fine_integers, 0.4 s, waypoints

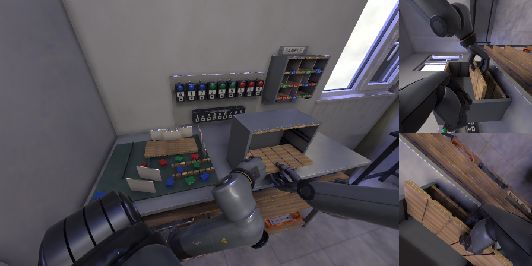R 639 107 112, 53 84 11, 9 7 -99, 7, tips 18 39 121, 25 63 124, 6 63 124, -14 62 121. L 470 183 176, 54 60 -59, -82 52 -23, 0, tips 24 -43 81, 23 -47 124, 6 -44 75, -13 -40 67. Base. Head 45 33. Camera 114 63 547, 60 59 -54, 70 -71 0
63868,10678,11197,-14309,3791,-4877,733,1828,3879,12135,2492,6252,12439,560,6271,12363,-1393,6212,12103,47012,18260,17582,-11782,18784,3099,0,2370,-4328,8073,2347,-4694,12367,560,-4378,7487,-1308,-4005,6705,0,0,0,7800,5749

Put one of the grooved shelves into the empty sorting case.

66420,14711,11186,-14286,3778,-4910,0,2154,6593,10725,2293,4177,11578,560,5687,12151,-1407,5975,12034,46975,18259,17605,-11781,18781,3092,0,2402,-4440,8121,2343,-4756,12360,560,-4406,7561,-1285,-3977,6779,-3,0,-2,7773,5758
